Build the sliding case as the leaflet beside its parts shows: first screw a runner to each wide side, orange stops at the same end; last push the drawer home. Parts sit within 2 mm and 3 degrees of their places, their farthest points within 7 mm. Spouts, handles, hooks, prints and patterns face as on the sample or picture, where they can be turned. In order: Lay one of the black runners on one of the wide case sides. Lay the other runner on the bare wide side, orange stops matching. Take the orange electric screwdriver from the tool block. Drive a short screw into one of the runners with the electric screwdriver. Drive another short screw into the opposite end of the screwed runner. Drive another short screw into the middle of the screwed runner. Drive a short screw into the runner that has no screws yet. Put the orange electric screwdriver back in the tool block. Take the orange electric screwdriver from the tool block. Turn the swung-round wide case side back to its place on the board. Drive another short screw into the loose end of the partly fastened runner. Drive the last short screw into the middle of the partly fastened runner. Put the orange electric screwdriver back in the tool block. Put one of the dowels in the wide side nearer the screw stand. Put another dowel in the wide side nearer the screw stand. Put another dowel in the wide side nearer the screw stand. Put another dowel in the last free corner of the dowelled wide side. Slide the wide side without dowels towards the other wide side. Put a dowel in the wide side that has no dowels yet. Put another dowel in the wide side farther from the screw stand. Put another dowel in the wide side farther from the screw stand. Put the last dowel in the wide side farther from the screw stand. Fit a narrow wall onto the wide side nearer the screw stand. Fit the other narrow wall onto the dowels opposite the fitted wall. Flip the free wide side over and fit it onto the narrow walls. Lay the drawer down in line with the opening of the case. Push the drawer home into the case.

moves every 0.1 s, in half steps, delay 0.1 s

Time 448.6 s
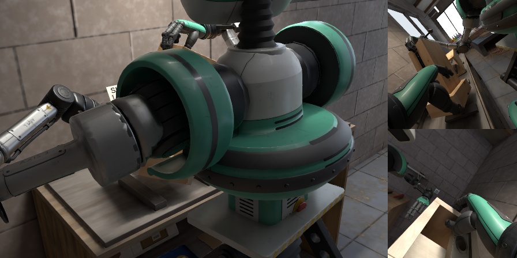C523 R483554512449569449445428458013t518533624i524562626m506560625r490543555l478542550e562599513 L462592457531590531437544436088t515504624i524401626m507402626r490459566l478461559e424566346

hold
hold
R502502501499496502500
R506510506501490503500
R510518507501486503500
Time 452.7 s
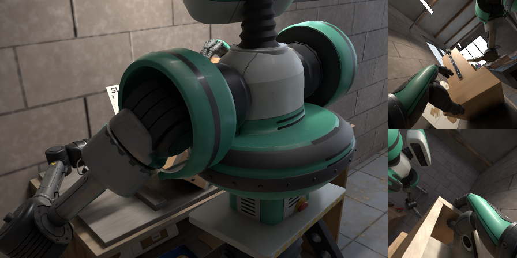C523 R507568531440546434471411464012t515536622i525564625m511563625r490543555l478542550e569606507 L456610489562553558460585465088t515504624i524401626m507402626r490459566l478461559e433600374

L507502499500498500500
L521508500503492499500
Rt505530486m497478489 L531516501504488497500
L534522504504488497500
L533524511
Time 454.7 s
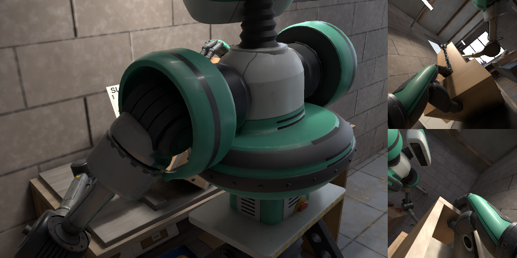C523 R507568531440546434471411464012t514536622i524564625m506563625r490543555l478542550e569606507 L467619495558551564464586464072t515496624i523409626m506409626r490459566l478461559e439606375

Lt500501500m500505500
Li500504500m500505500
Li500504500m500500499
Lm500499500
Lt501492500i500502500m500504499
Lt501476499i499510500m500513499r500500498l501499498
Lt503461494i499518498m499520496r500500497
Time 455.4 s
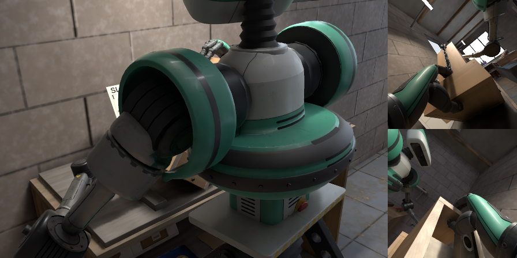C523 R507568531440546434471411464012t514536622i523564625m506563625r490543555l478542550e569606507 L467619495558551564464586464068t515496624i523414626m506413625r490459566l478461559e439606375

Rt508530486m499477487 Lt503458492i499521498m499521495l501500497
Lt503457490i499522497m499522494r500500497l500500497
Lr500500497
Ll500500498
Lr500500497l501499498
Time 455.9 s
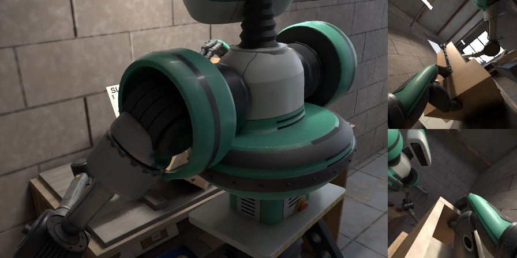C523 R507568531440546434471411464012t513536622i522564625m504563625r490543555l478542550e569606507 L467620495557552563464586463063t515493624i523415625m506415625r490459561l479461555e439606375

R500496500 L499498497
Lr500499497l500499498
R501498498
hold
Lm500522495r499499498l500499499
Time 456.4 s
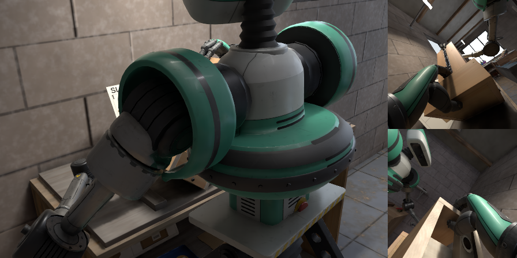C523 R507568531441546434471411464013t514535623i522563625m504562625r490543555l478542550e569606507 L467620495557552563464585463063t515493624i523415625m506415625r490459557l479459552e439606375

R501496498
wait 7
R501500498500500500500t508529488i498481493m501481489
R501504498t504514496i499491498m501491496
R500510496t500499500i500500499m499500500
Rt500499500i500501500m500501500
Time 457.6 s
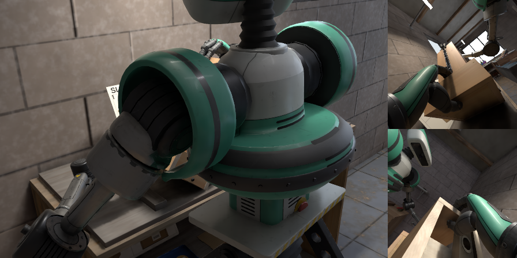C523 R507568531441547435471412463013t514535623i522563625m504562625r490543555l478542550e569606507 L467620495557552563464585463063t515493624i524415625m507416625r490458556l478458551e439606375

R498510495t500498500i500501499m499501499
R500506496t500497500i500501500
Rt500496500i500502500m500502500
Rt501491501i500507500m501506500r500498505l500498504
Rt501492501i501508500m502507500l500499503
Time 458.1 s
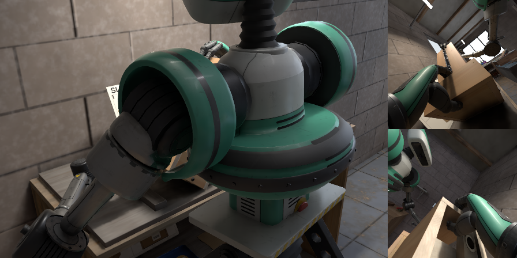C523 R507569530440546434471411464021t513531623i522567625m503566625r490543556l478542551e569607506 L467620495557552563464585463063t515493624i524415625m506416625r490458556l478458551e439606375

Rt501494501i501505500m503505500r500498509l501498506
Ri501499500m502501500r500499508l501499503
Rr500500508l500500502
Rr500501506l500500502
R500500500t501499500r500501505l501499502
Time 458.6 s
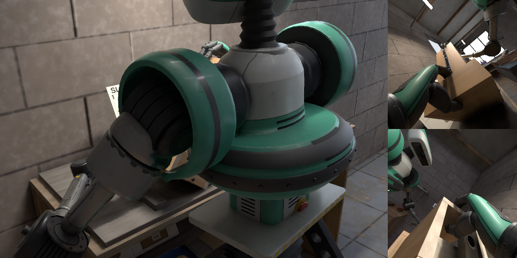C523 R507569530440546434471411464034t514523624i524572625m506572625r490540566l478539556e569607506 L467620494557551564464586463063t516494624i523416625m506417625r490458556l478458551e439606375

R502498501l501499503 Lt501456490i499520497m500520495r500499500l500500499
R510492507i500498500m500499500
R517486518e512484515
R528478528i500499500r500501498e527472526
R533474536r500501497e525468529
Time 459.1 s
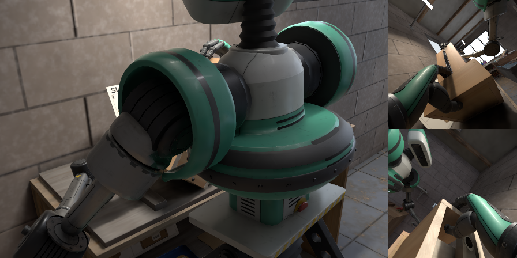C523 R508568532441546434471411464035t515522624i524572625m506572625r490541571l479539560e570605508 L467620495557551564464586463063t516494624i524416625m507417625r490457556l478458551e439606375

R528480528499500502500e513476523
Rm500498499r500500498
Rr500499499
R500498500r500499499
R500498500r500499499 Lt500457491
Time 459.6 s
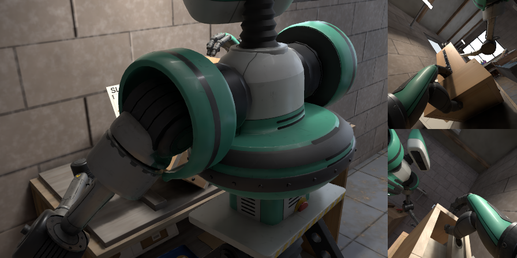C523 R514564538440546434472411464034t515522624i524571625m506571625r490541567l479539560e573601512 L467620495557552564464585463063t516494624i524415625m507416625r490457556l478458551e439606375

hold
Rt500498501i500503501m500499499
Rt499490502i498513502m499488492
Rt500478501i496524501m499476475
Rt500471498i494527498m500477461
Rt500476497i494521496m501486464
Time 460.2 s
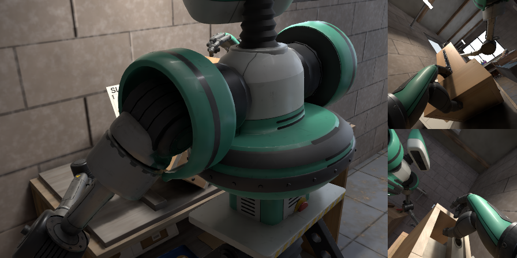C523 R514564538440546434472411464049t515507626i521590627m505552608r490540567l479539560e573600512 L467620495557552564464586463063t516494624i524416625m507416625r490457556l478458551e439606375

Rt500486497i495511497m501495478
Rm500498492
Rm500500494
Rt500504501i500499500 Lt499456491
R499482497501502498500t500512502i500494502
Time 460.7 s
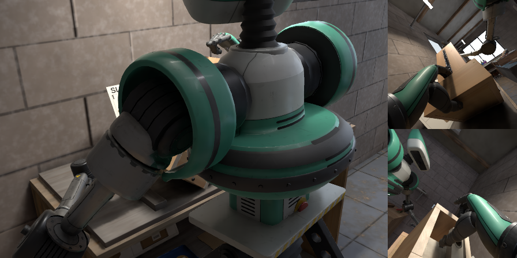C523 R514564538440546434472411464071t515488623i515605624m506543576r490540567l479539560e573600512 L467620495557552564464586463063t516494624i524416625m507416625r490457556l478458551e439606375

R498458495505506496500t500515501i500489502
R496430491509512491500t500514496i500485498
R495410488510518489500t500510491
R491408484514524487500t501511484i500491490
R486422479515528485500t501509486i501490484
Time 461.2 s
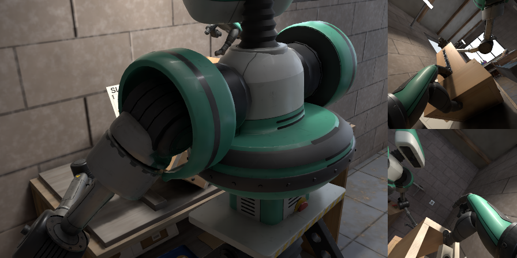C523 R513549537438554443462416462043t515508618i515588623m506544574r490540567l479539560e575596516 L467620495557552564464586463063t515494624i524416625m507416625r490457556l478458551e439606375

R484446475516530483500t501511490i501489486
R482468475516530483500t501510496i501490492
R480482474516530483500t500503500i500499499
R479488475516530483500t500506499i501493498m500500498r500500498l500501499e540480501
R479492475518532483500t500499500i501497500m501500500r500500499l500501500
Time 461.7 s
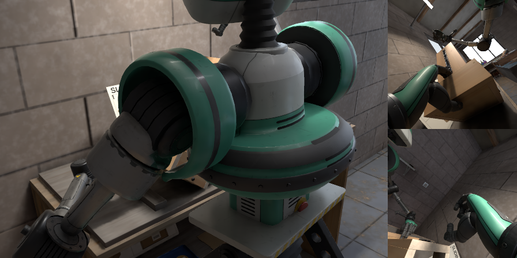C523 R508539532436571470439429463023t516521607i516575608m506544574r490540567l479539560e582589519 L467620495557552564464586463063t515494624i524416625m507416625r490457556l478458551e439606375

R478494473518530483500t501501500i501495500m500500501
R478492473516530483500t501500500m500500501l500500501
R477490474516530483500t500504499i500496499l500499500
R477492474518530483500t500499500i499500500
R477492474518530483500t499500500i500501500
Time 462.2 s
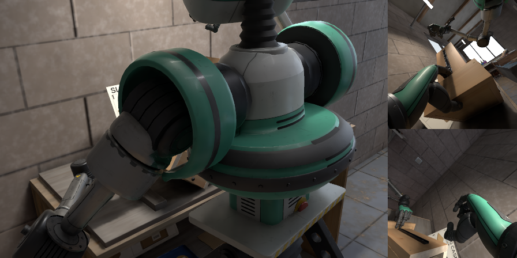C523 R502538526444583499420446473017t517524606i517568607m506544574r490540566l479539560e591580520 L467620495557552564464586463063t515494624i524416625m507416625r490457556l478458551e439606375

R476492473516530483500t500500501
R476494473516530483500t500501500
R476494473516530483500e491436518
R477494474518530483500e457448525
R475494475518530483500
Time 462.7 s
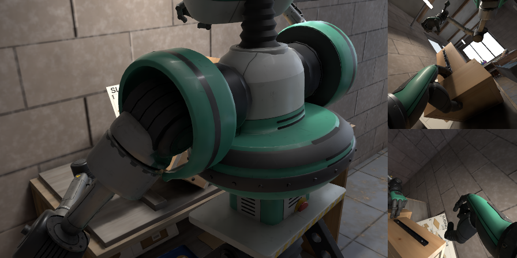C523 R496536521462589525407463490018t517524606i517570607m506544574r490540566l478539559e595563524 L467620495557552564464586463063t515494624i524416625m507416625r490457556l478458551e439606375

R474494477518530483500
R473492474516530483500
R474492473516530483500
R476496476518530483500e418446509
R479502480518528483500e437434499
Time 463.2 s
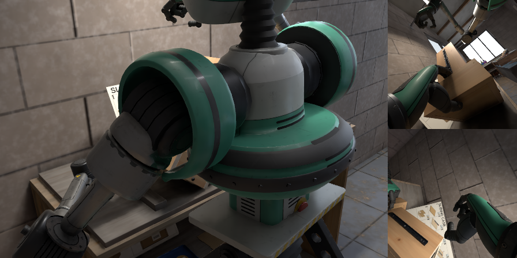C523 R490535516486588545403479512018t517524606i517570607m506544574r490540566l478539559e574552531 L467620495557552564464586463063t515494624i524416625m507416625r490457556l478458551e439606375

R483514484517528482500e460434495 Le503502499
R489528490517530482500e471438491
R497544501518530483500e482450491
R505558507518530483500e487462491
R509570514517528482500e490472493
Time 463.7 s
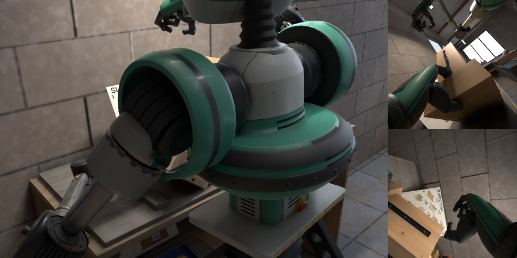C523 R488542514514580559407490536018t517524606i517570607m506544574r490540566l478539559e563536530 L467620495557552564464586463063t515494624i524416625m507416625r490457556l478458551e439606375

R513580518515528481500e494468490
R514582521517528482500e493458487
R515578519516528483500e485456485
R514568516512524486500e478458482
R512560515511520488500e475464482
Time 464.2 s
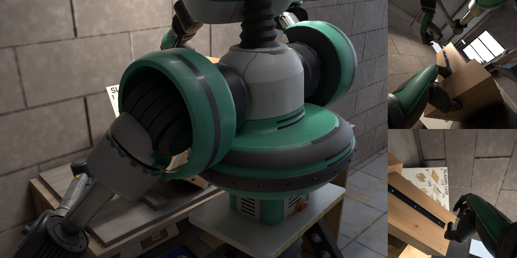C523 R493561519542566562418498558018t517524606i517570607m506544574r490540566l478539559e561527527 L467620495557552564464586463063t515494624i524416625m507416625r490457556l478458551e439606375

R509546514510516489500e475474487
R509536509506512492500e477482488
R506522506503508495500e486488493
Lt499456490i499520498
R501500498
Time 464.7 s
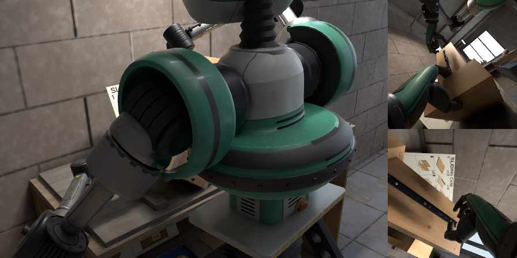C523 R495570522553559561425499566018t517524606i517570607m506544574r490540566l478539559e555520523 L467620495557552564464586463063t515494625i524416625m507416625r490457556l478458551e439606375

hold
R501500498
R503504504
R505510507501500503500e508494498
R509512509e511490497
R511512510e513492498
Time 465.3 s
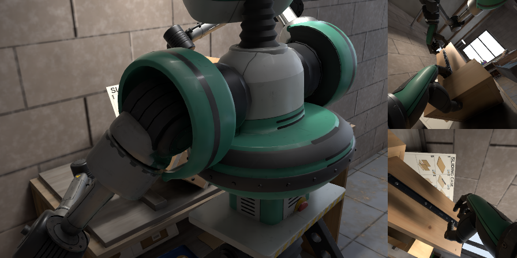C523 R495572523553559561425499566018t517524606i517570607m506544574r490540566l478539559e556520523 L467620495557552564464586463063t515494624i524416625m507416625r490457556l478458551e439606375

R511512510e511492497
R510510507e509490496
R508506506e507488495
R504504505e506488494
R504502502e502488492
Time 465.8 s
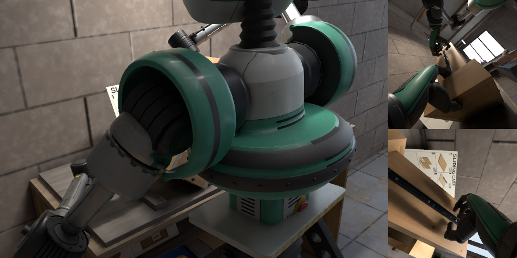C523 R497575525553559561425499566018t517524606i517570607m506544574r490540566l478539559e559517522 L467620495557552564464586463063t515494624i524416625m506416625r490457556l478458551e439606375

Re498486490
hold
R500500500
hold
hold
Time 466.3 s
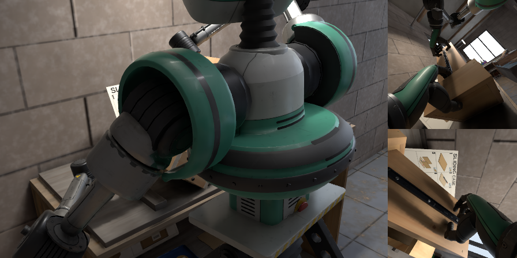C523 R498575526553559561425499566018t517524606i517570607m506544574r490540566l478539559e559515521 L467620495557552564464586463063t515494624i524416625m506416625r490457556l478458551e439606375

Rt500501500i499499500
Rt501505500i500495500
hold
Ri500495500
Rt500502500i501495500
hold
Rt500502500i501495500
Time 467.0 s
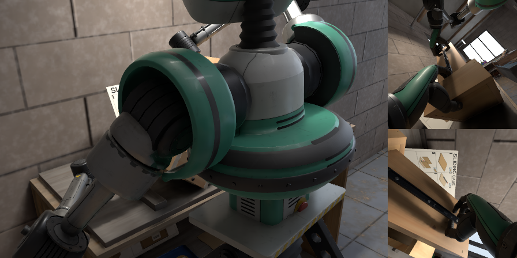C523 R498575526553559561425499566009t518529606i518564607m506544574r490540566l478539559e559515521 L467620495557552564464586463063t515494624i524416625m506416625r490457556l478458551e439606375

Rt500503500i500495500
Rt500503500i499500500
Rt500500499i500499499
Rt501508495i502491495m500500498r500500499l500501499
Rt502516491i504483490m500500497r500500497l501500497
Rt502520489i504480488m500500497l501501497
Rm500500497r500500497
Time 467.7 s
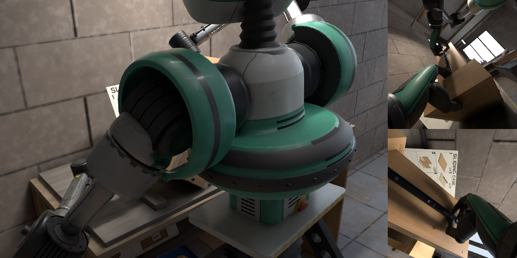C523 R498575526553559561425499566005t518532606i518560607m506544573r490540564l479539558e559515521 L467620495557552564464586463063t515494624i524416625m506416625r490457556l478458551e439606375

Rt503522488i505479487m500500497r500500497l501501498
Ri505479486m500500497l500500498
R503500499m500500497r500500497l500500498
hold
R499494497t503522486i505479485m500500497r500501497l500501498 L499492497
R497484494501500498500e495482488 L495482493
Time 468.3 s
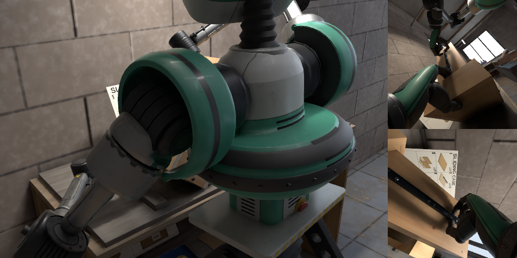C523 R498575526553559561425499566005t517532607i518560608m506544567r490540560l479540554e559515521 L467620495557552564464586462063t515494624i524416626m506416625r490457556l478458551e439606375

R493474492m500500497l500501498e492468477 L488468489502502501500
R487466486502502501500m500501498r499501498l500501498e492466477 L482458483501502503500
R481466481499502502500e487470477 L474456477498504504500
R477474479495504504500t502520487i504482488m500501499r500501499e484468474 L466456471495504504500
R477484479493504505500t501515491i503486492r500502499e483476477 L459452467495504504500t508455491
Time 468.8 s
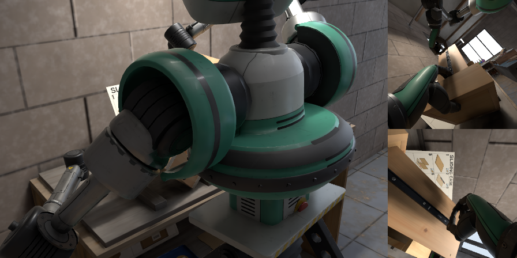C523 R495569523554559560426499567000t519540603i520551604m506545563r490542556l478542551e557509516 L463613491556556561461583460064t508495624i524417626m507416626r490457556l478458551e434601372

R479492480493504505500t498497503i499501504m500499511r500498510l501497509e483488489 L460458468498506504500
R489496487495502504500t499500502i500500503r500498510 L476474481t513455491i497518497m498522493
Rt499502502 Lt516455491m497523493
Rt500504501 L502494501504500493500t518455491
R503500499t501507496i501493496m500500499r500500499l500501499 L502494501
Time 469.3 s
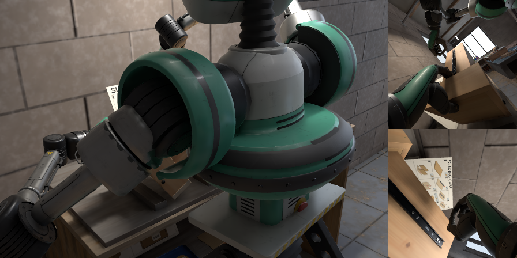C523 R491567519553564556428499569000t518539606i519552608m506544574r490540565l479539560e554505513 L456606485554562557454578458064t505495623i525417626m508415627r490457556l478458551e429594368

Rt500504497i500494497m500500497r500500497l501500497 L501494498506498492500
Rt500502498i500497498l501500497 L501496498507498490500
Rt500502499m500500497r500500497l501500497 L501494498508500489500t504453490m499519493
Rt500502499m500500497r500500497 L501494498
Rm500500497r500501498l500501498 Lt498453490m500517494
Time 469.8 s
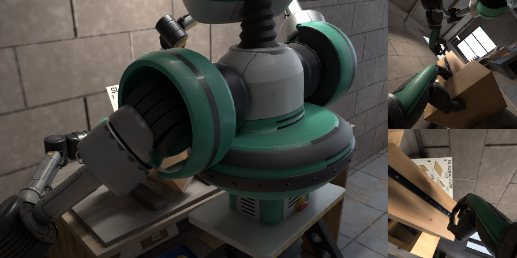C523 R491567519553564556428499569000t518540606i519551607m507544571r490540563l479539557e554505513 L456606486555561557456579457065t522497624i522416626m505419626r490457556l478458551e429594368

R501500498t500501498 L501494498506500494500t496453490m501516495
R492504494496496503500i500499499
R482508491493494505500 Lt495453491m501517495
R473514488487490507500
R467518485486488509500
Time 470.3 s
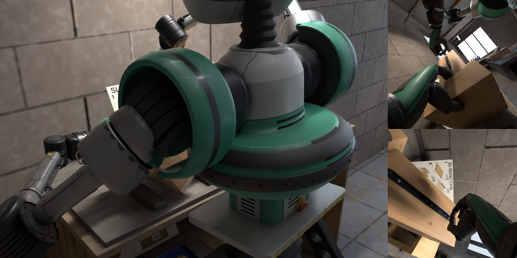C523 R489568519550566556426500567000t517539606i519551607m507544568r490541561l479540555e553506514 L456606486555561557457579457065t517497624i523416626m506417626r490457556l478458551e429594368

R469518486485488510500
R473516488486490509500 Lt505453491m499520494
R479510489490490506500
R482508491493492505500 Lt510453491m499521493
hold
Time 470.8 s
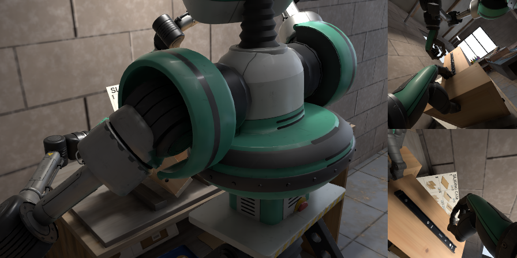C523 R481573516540575552420502560000t517539606i519551607m507544568r490541561l479540555e552509516 L456606486555561557456579457065t508496624i524417626m507416627r490457556l478458551e429594368

R496502498 Lt512453491
hold
hold
hold
Rt500498504i499506503m500500503
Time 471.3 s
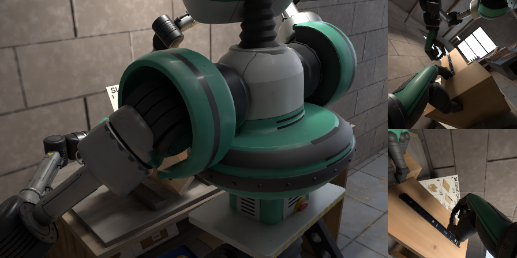C523 R480574515538577551419502558000t517539606i519551607m507544568r490541561l479540555e552510517 L456606486555561557456579457066t516497624i523417626m506417626r490457556l478458551e429594368

Rt498476517i497525511m499507523r499499511l501499504
Rt497448515i498559508m497537544r497515541l501500525 Lt502452491m499519494
Rt497435499i500564499m497568539r495557553l496528548
Rt499449487i504545492m496576516r496586532l490572535
Rt499474486i504519493m501551497r498573503l490581506
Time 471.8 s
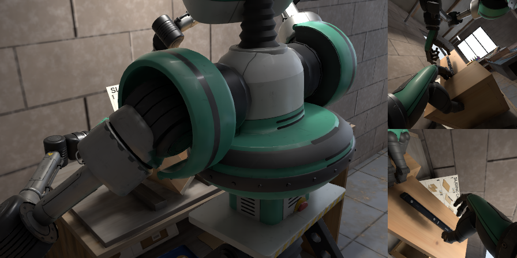C523 R480574515538577551419502558058t515504624i516593620m503562604r489544589l481537571e552510517 L456606486555561557457579457066t517498624i523417626m506418626r490457556l478458551e429594368

Rt501490492i503511494r502538489l494558480
Rt501496496m502509496r502513492l499522482 Lt502452491m500519494
R504500497t501497497m501504498l500507492
R513512500499506502500
R524524501498512504500r500501500
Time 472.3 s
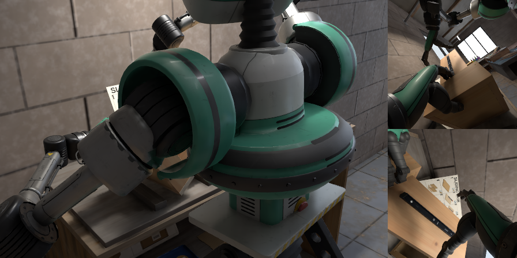C523 R480574515538577551419502558096t515464607i521630608m504630608r487630605l469624585e552510517 L456606486555561557457579457066t516498624i523417626m506418626r490457556l478458551e429594368

R529528502500516504500e504504505
R526524502500514504500e502502501
R516516499501508503500
hold
R501500498
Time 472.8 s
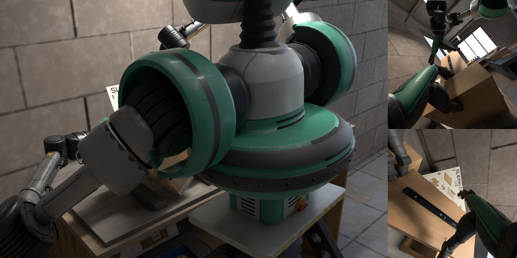C523 R485580516541578547425499566096t515463606i521630607m504630608r487631604l469625583e553511518 L456606486555561557457579457066t515498624i523417626m506417626r490457556l478458551e429594368

Lt502452491
hold
R505502498502502501500
R509508500503502504500
R510514503
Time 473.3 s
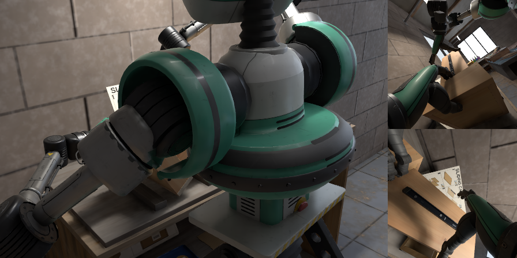C523 R486580516541578547426499567096t515463606i521630607m504630608r487631604l469625583e553511518 L456606486555561557457579457066t513498624i523417626m506417626r490457556l478458551e429594368

R510516507
R510516507 Lt507452491m500520493
R508514506
R506510506
R505508503
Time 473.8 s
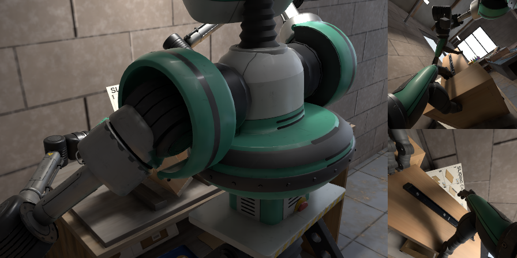C523 R488585518540578547426497567096t515463606i521630607m504630608r487631604l469625583e554513519 L456606486555561557456579457066t512497624i524417626m507417626r490457556l478458551e429594368

hold
hold
hold
Rt500501500i500494505m500495504r500495504l502496505
hold
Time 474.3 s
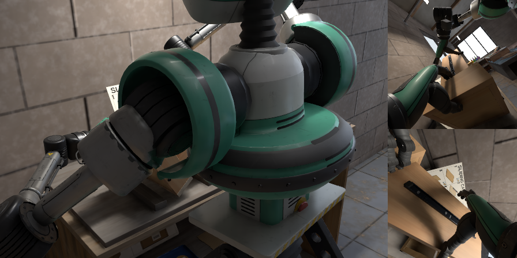C523 R488586518540578547426497567096t515463606i521630607m504630608r487631605l469625584e555514520 L456606486555561557456579457066t514498624i524417626m507417626r490457556l478458551e429594368

Ri500494505m500496504r500495504l502496505
Ri500494505m500496504r500496504l501495505 Lt507452490
Ri500494505m500496504r500496504l501495505
Ri500494505m500495504r500495504l501496504
Ri500493505m500495504r500494504l500496504
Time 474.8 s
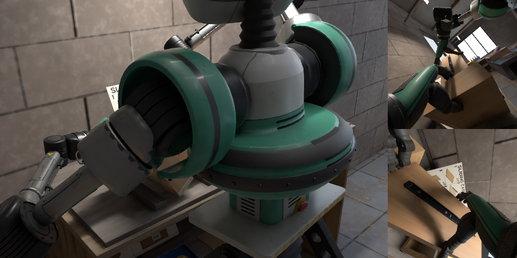C523 R488586518540578547426497567096t515464606i521620616m504622615r487623612l472617592e555514520 L456606486555561557456579457066t516498624i523417626m507417626r490457556l478458551e429594367

Ri500497502m500495504r500494504l500496504 L501494498508500493500
Rm500495503r500495503l500495504
Rm500494503r500495503l500495504
Rm500494503r500496503l500496503 Lt503452490
Rm500495503r500496503l500496503
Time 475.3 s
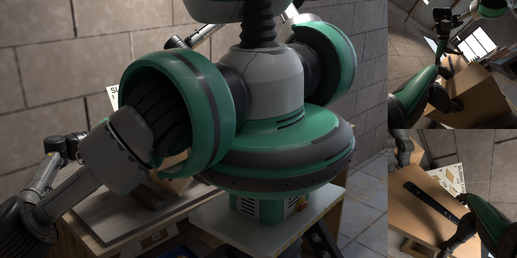C523 R488586518540578547426497567096t515464606i521617618m504614621r488614617l472610598e554514520 L456606486555561557456579457066t516498624i524417626m507417626r490457556l478458551e429594367

Rm500496503r500496503l500494504
Rt500508506i500490504m500498500r500495502l500497502
Rt500519512i500482506m500494500
Rt501530516i500476506m500490500r500493502
Rt500525512i500482505m500492501r500495502
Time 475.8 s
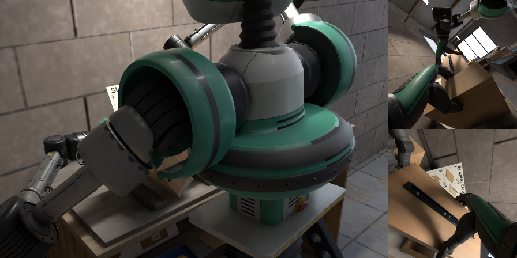C523 R488585518541578547426498567096t516469613i521613620m504612622r487611620l472605602e554514520 L456607486555561557456579457066t514498624i523417626m507417626r490457556l478458551e429594367

Rt498518506i500477507m500487502r500490503
Ri499474508m500485503r500488504
Rt497517505i499473508m500484503r500487504
R503502504
R500498500t496517505i500471508m500483503 L502490496
R494490494502502501500 L496482491
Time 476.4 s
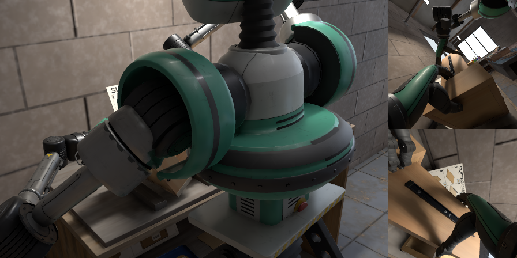C523 R488585518541578547425499567096t517473616i521617618m504615621r488614618l472605602e555514520 L455607486555561558457579457066t514498624i523417626m507417626r490457556l478458551e429594367

R487482486t496516505i500469508m500482503r501486504 L490474485506502494500t506451491m499520493
R480472478501504498500 L482470479506504494500
R474472473498504499500t495514504 L474468477505504496500
R473478470496506500500 L468468474501504498500
R476490473493506505500 L469472477496504500500
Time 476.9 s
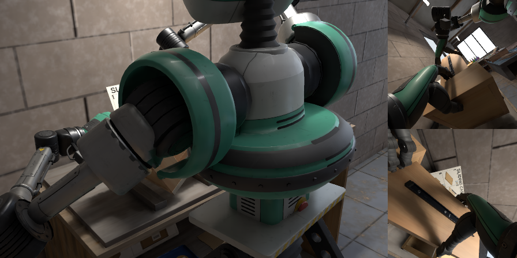C523 R484581514542578546426500567096t517473616i521616618m505615621r488614619l472605602e550512517 L452602482555562556455578457066t515498624i523417626m506418626r490457556l478458551e428591365

R483504482488506510500i500469508m500481503r500485504e492500498 L472476481490506506500
R493516492484506514500 L481480490485506510500
R505526503480506517500 L492482498484504514500
R513532509482504517500 L502486505484502514500
R520540513482502517500t503529508i500477503m500483502r500494501l500497502 L506488510484502514500
